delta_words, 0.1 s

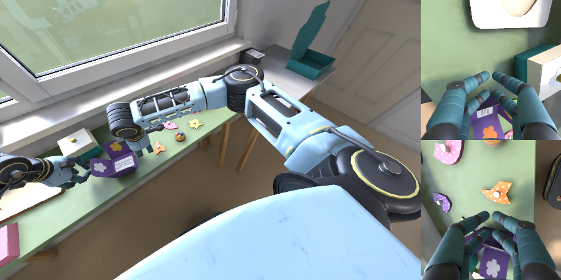R -260 465 292, -22 94 26, 46 33 -82, 3, tips 19 -10 132, 19 10 131, -19 10 131, -19 -10 131. L -455 474 186, -11 94 33, -45 -34 82, 3, tips 19 9 131, 19 -10 131, -19 -10 131, -19 10 131. Base. Camera 530, 0 82 57, 100 0 0

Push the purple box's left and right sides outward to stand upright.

R left 5 down 2 near 3 tipaway 0 close 1t500500500i500500500m500500500r500500500 L right 5 down 2 away 3t500500501i500500500m500500500r500500500 B500500500
